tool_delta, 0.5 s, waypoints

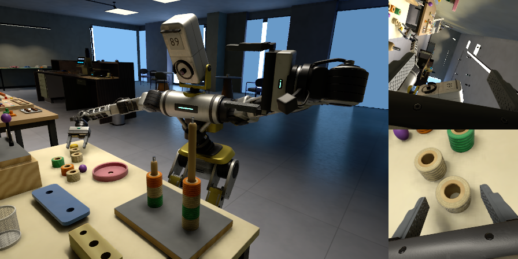R -660 483 1269, 7 64 -76, -100 0 -9, 78. L 81 34 522, -86 -2 51, -5 -99 -13, 110. Base. Camera 533, 1 28 96, 100 -2 0

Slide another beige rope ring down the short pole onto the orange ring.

R492500532500499500500 L500500500 B500500500
